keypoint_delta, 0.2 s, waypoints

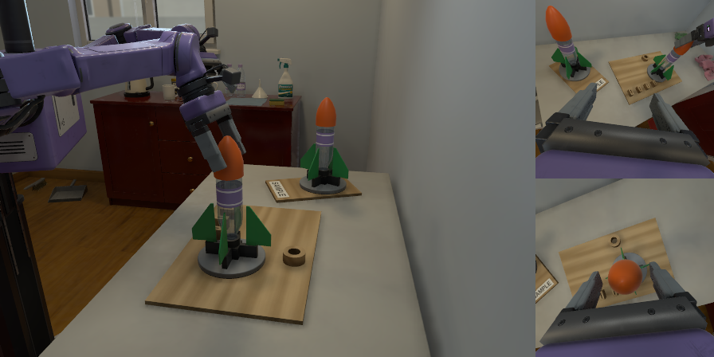R -77 246 759, 41 90 -14, -33 0 -95, 84. L -140 176 1179, 53 61 -59, -69 -10 -72, 94. Base. Camera 486, 0 36 93, 100 0 0

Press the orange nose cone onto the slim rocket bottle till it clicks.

R494459502500500505497501496 L500500500 B500500500
